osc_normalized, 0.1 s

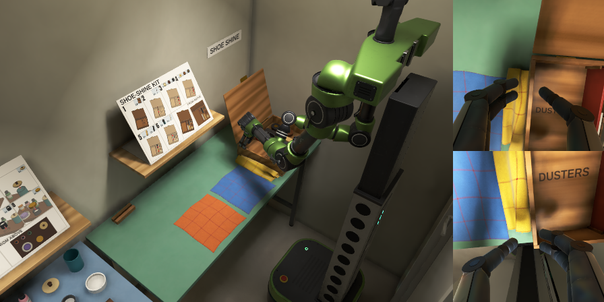R 392 -39 957, 0 0 -100, 2 -100 0, 34, tips 0 -26 145, 12 25 147, -12 25 147. L 591 -38 956, 23 0 -97, 2 -100 0, 33, tips 0 26 145, 12 -24 147, -12 -24 147. Base. Camera -289 1229 2240, 47 -59 -66, -78 -63 0

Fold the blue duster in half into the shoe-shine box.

[-0.016, 0.083, -0.011, 0.000, 0.000, 0.000, 0.28, 0.000, -0.019, 0.000, 0.000, 0.020, 0.000, 0.000, 0.033, 0.000, -0.016, 0.083, -0.011, -0.003, 0.021, 0.002, 0.28, 0.000, 0.031, 0.000, 0.000, -0.032, 0.001, 0.000, -0.031, 0.001, 0.000, 0.000, 0.000]
